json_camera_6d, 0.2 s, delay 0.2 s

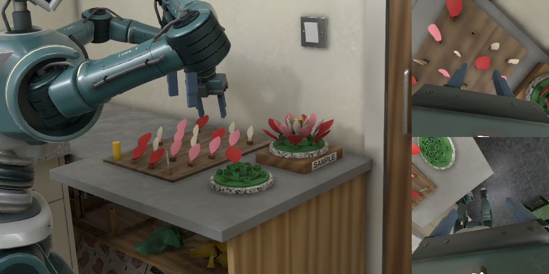R -49 -88 1452, 6 96 28, 36 25 -90, 110. L 19 -71 2004, 17 83 52, 93 4 -37, 58. Base. Camera 1472, -6 -96 -28
{"right": {"position": [-0.049, -0.088, 1.452], "rotation": [0.930, -0.155, 0.334, 0.364, 0.245, -0.898], "gripper": 0.110}, "left": {"position": [0.019, -0.071, 2.004], "rotation": [0.332, -0.551, 0.765, 0.927, 0.041, -0.373], "gripper": 0.058}, "base": [0.000, 0.000, 0.000]}

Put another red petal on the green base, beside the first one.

{"right": {"position": [-0.049, -0.088, 1.453], "rotation": [0.930, -0.155, 0.334, 0.364, 0.245, -0.899], "gripper": 0.110}, "left": {"position": [-0.006, -0.096, 2.114], "rotation": [0.579, -0.512, 0.634, 0.782, 0.126, -0.611], "gripper": 0.058}, "base": [0.000, 0.000, 0.000]}
